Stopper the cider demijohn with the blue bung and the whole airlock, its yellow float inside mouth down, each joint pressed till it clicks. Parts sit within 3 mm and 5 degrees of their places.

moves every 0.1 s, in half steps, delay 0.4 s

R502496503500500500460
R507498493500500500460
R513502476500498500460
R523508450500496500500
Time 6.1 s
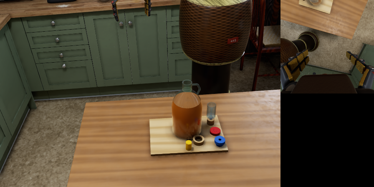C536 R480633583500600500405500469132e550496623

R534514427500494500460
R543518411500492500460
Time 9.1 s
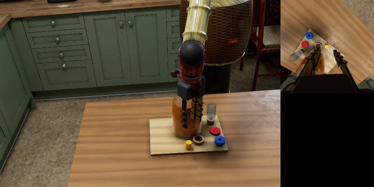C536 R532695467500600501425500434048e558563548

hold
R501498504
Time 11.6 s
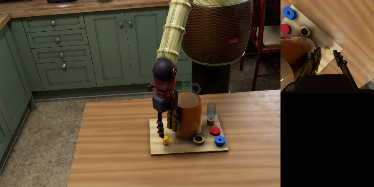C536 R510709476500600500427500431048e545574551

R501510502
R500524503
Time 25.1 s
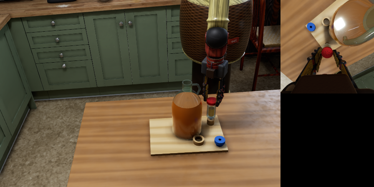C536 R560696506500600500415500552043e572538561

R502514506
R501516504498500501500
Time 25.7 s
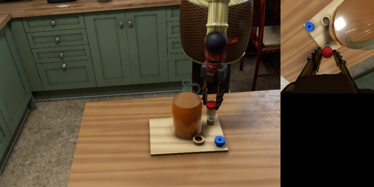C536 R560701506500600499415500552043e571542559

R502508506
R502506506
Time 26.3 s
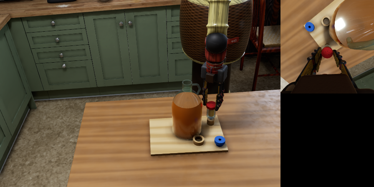C536 R560701505499600499415500552043e571542559

hold
R501488504
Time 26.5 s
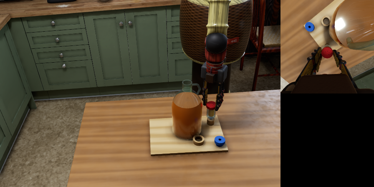C536 R560701505500600499415500552043e571542559

R501474504
R502460503
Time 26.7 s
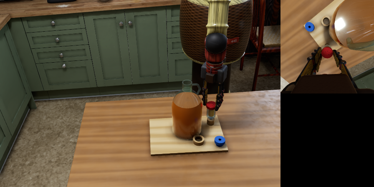C536 R560701505500600499415500552043e571542559

R503454498
R504460471
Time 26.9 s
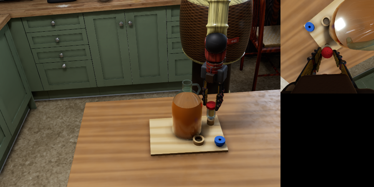C536 R560701506500600499415500552043e571542559

R505470438
R509478411
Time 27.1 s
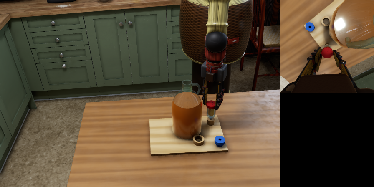C536 R560699506500600499415500552043e571540560

R511486400
R510490403
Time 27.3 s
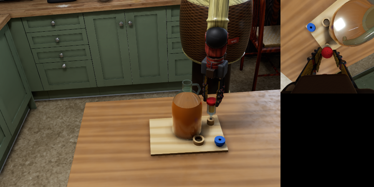C536 R560694505500600499415500552043e572537561

R509496415
R508504441
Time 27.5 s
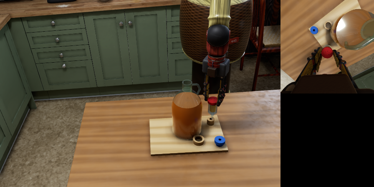C536 R561691497500600500415500552043e573539558

R505510465
R502506486
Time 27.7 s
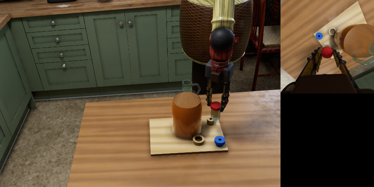C536 R561690488500600500415500552043e574542556

hold
hold
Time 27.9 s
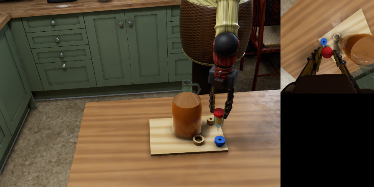C536 R562690477500600501415499552043e575547552

hold
hold
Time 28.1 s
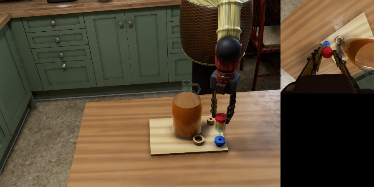C536 R563692473500600500415500552043e575551550

R503504500
R503512500
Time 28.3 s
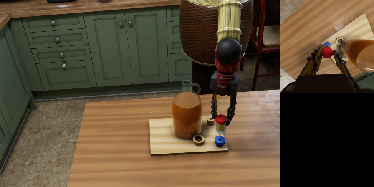C536 R563692472500600499415500552043e575551549

R502520503
R502522503
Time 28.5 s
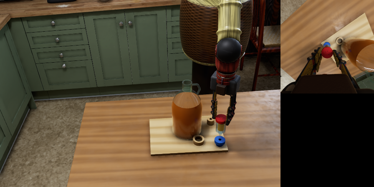C536 R563692473500600499415500552043e575551549

R502520503
R501520504
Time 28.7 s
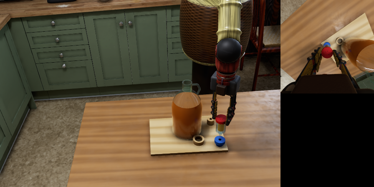C536 R563693472500600500415500552043e575552549

R501518504
R501514504
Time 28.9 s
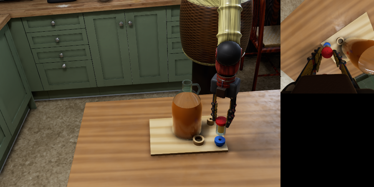C536 R563695472500600500415500552043e575553548

R502518506
R503522508
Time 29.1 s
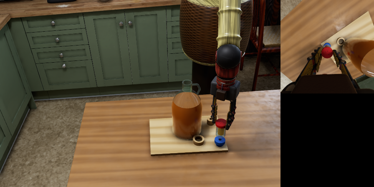C536 R563699472500600499415500552043e575556547

R502522506
hold
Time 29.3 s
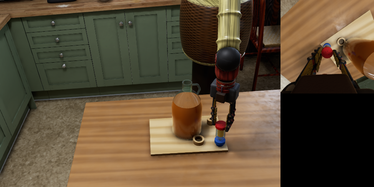C536 R563700472500600499415500552043e575557547

R500516507
R501512509
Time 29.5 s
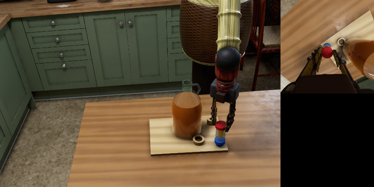C536 R563700472500600499415500552043e575558547

R501508509
R500504507
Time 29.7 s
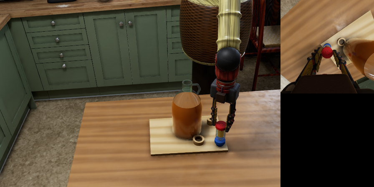C536 R563700472500600499415500552043e575558547

R502502506
hold
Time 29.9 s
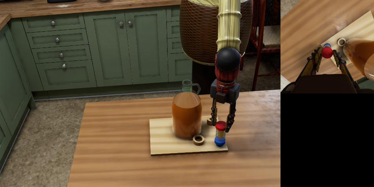C536 R563701472500600499415500552043e575558547

hold
R500488507
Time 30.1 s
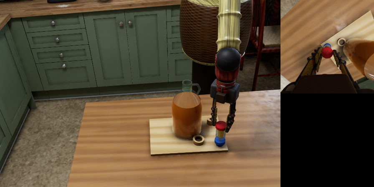C536 R563701472500600499415500552043e575558547

R500470507
R502442503
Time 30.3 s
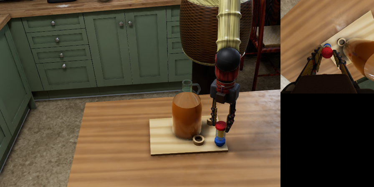C536 R563700472500600499415500552043e575558547

R502420503
R502402503
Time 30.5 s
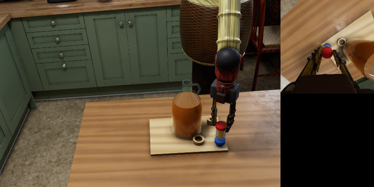C536 R563700472500600499415500552043e575558547

R500392503
R500386500
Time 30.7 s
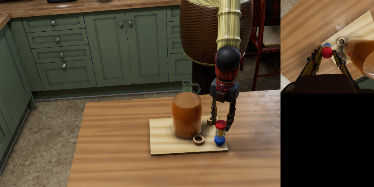C536 R563698472500600499415500552043e575555548

R500388500
R501388502
